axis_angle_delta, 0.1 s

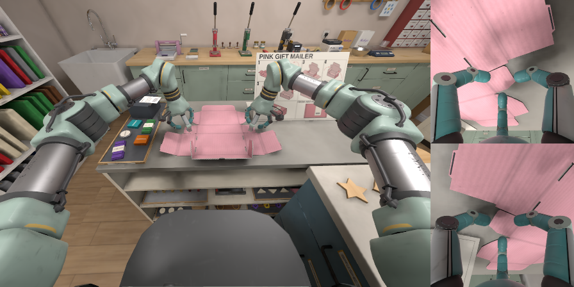R 623 -171 881, 0 19 -98, -1 98 19, 44, tips 0 -30 133, 26 15 133, -26 15 132. L 619 129 881, 0 -20 -98, -1 98 -20, 44, tips 0 30 133, 26 -15 133, -26 -15 133. Base. Head 0 45. Camera 108 0 1293, 70 0 -71, 0 -100 0

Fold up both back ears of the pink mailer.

right position: 0.0 0.0 -0.3; gripper: 4.4; thumb: 0.0 0.0 0.0; index: 0.0 0.0 0.0; middle: 0.0 0.0 0.0
left position: 0.0 -0.1 -0.4; rotation: -0.75 -0.28 0.60 0.1; gripper: 4.4; thumb: 0.0 0.0 0.0; index: 0.0 0.0 0.0; middle: 0.1 0.0 0.0
base: 0.0 0.0 0.0
